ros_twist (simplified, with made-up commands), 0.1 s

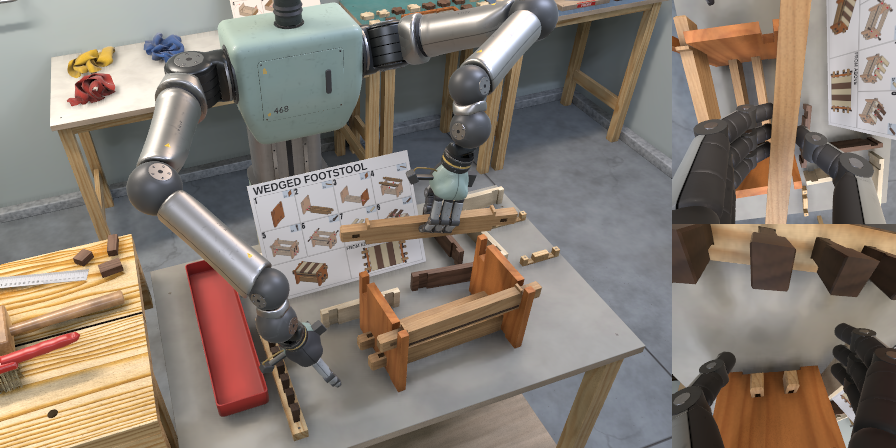R 575 -120 915, -19 38 -90, -97 -23 10, 100, tips 0 -60 145, 23 58 147, 0 58 147, -23 58 147. L 485 168 1149, -7 -24 -97, -99 15 3, 16, tips 0 17 144, 23 -17 146, 0 -16 147, -23 -17 146. Base. Camera 1364 -324 1995, -72 23 -65, 33 94 -3

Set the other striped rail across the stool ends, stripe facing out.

right_twist: {linear: {x: 0.000, y: 0.000, z: 0.000}, angular: {x: 0.00, y: 0.00, z: 0.00}}
right_gripper: {position: 0.100}
right_thumb: {thumb_x: 0.000, thumb_y: 0.000, thumb_z: 0.000}
right_index: {index_x: 0.000, index_y: 0.000, index_z: 0.000}
right_middle: {middle_x: 0.000, middle_y: 0.000, middle_z: 0.000}
right_ring: {ring_x: 0.000, ring_y: 0.000, ring_z: 0.000}
left_twist: {linear: {x: 0.011, y: -0.002, z: -0.151}, angular: {x: -0.08, y: 0.17, z: 0.51}}
left_gripper: {position: 0.001}
left_thumb: {thumb_x: 0.000, thumb_y: 0.000, thumb_z: 0.000}
left_index: {index_x: 0.000, index_y: 0.000, index_z: 0.000}
left_middle: {middle_x: 0.000, middle_y: 0.000, middle_z: 0.000}
left_ring: {ring_x: 0.000, ring_y: 0.000, ring_z: 0.000}
cmd_vel: {linear: {x: 0.000, y: 0.000}, angular: {z: 0.00}}
